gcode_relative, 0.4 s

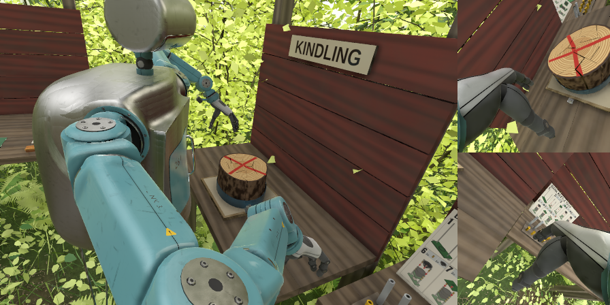R 436 -189 977, 1 -2 -100, 95 32 0, 96, tips 15 -12 123, 21 101 126, 4 106 125. L 214 537 1033, -1 0 -100, -100 7 1, 96, tips 15 12 123, 21 -106 124, 4 -106 125. Base. Camera 252 -592 1487, 0 89 -46, 100 4 8

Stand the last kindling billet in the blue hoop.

T2 G91 G1 X-25.2 Y18.0 Z0.2 A-0.1 B0.2 C20.0 S96.0
